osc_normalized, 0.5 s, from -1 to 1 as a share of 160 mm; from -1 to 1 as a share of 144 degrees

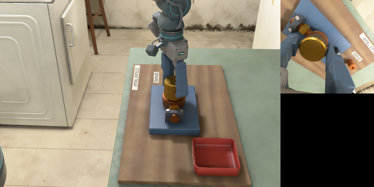R 617 281 98, -1 -1 -100, -50 87 0, 69. Base. Camera 643 -634 691, -10 82 -57, 99 11 -2

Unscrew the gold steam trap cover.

[0.212, -0.030, -0.001, -0.004, -0.003, -0.443, -0.54, 0.000, 0.000, 0.000]
